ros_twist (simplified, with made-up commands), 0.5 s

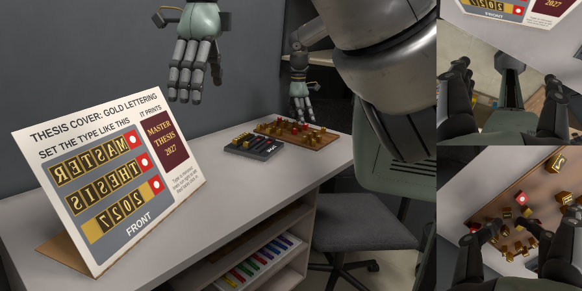R 337 -705 906, -5 4 -100, -62 79 6, 24, tips 0 -21 145, 23 98 133, 0 20 146, -23 99 132. L 408 51 1179, 0 0 -100, 0 -100 0, 126, tips 0 76 145, 23 -74 147, 0 -74 147, -23 -74 147. Base. Camera 147 613 1316, 35 -85 -39, -92 -38 1

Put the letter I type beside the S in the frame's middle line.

right_twist: {linear: {x: -0.004, y: -0.007, z: -0.002}, angular: {x: 0.01, y: 0.00, z: -0.01}}
right_gripper: {position: 0.024}
right_thumb: {thumb_x: 0.000, thumb_y: 0.000, thumb_z: 0.000}
right_index: {index_x: 0.000, index_y: 0.000, index_z: 0.000}
right_middle: {middle_x: 0.000, middle_y: 0.000, middle_z: 0.000}
right_ring: {ring_x: 0.000, ring_y: 0.000, ring_z: 0.000}
left_twist: {linear: {x: 0.001, y: 0.000, z: 0.000}, angular: {x: 0.00, y: 0.00, z: 0.00}}
left_gripper: {position: 0.126}
left_thumb: {thumb_x: 0.000, thumb_y: 0.000, thumb_z: 0.000}
left_index: {index_x: 0.000, index_y: 0.000, index_z: 0.000}
left_middle: {middle_x: 0.000, middle_y: 0.000, middle_z: 0.000}
left_ring: {ring_x: 0.000, ring_y: 0.000, ring_z: 0.000}
cmd_vel: {linear: {x: 0.000, y: 0.000}, angular: {z: 0.000}}
